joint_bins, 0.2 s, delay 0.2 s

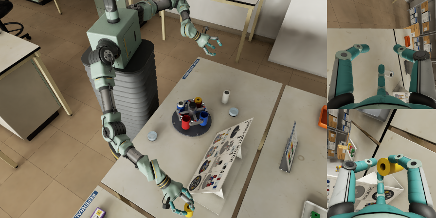R joints 30 47 3 57 -148 51 -24, 620 -675 132, 76 -24 -60, -57 18 -80, 34, tips 0 -20 143, 25 11 145, -26 11 145. L joints 81 64 -101 130 44 -90 -59, 545 337 229, 80 18 -58, 56 13 82, 64, tips 0 40 147, 35 -20 147, -34 -20 147. Torso joints 443. Base. Camera 644 -963 1159, -23 59 -78, 95 31 -4

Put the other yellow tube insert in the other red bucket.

100 138 142 170 137 144 130 35 128 128 128 128 128 128 128 128 128 128 128 128 128 128 128 128 114 128 128 128 128 128 128 128 128 128 128 128 128 128
